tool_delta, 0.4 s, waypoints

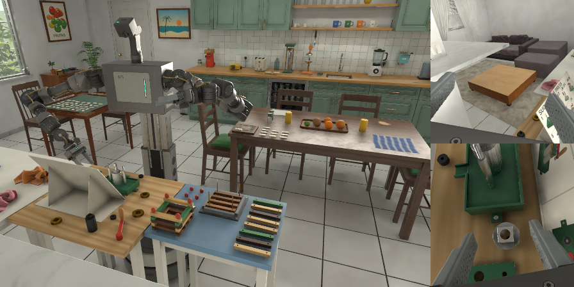R -718 755 1434, 60 79 -14, -22 0 -97, 65. L -225 311 1135, -94 7 -34, -29 36 88, 110. Base. Camera 880, 0 40 92, 100 1 0

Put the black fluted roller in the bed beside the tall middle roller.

R500500500 L438519640484504462500 B500500500
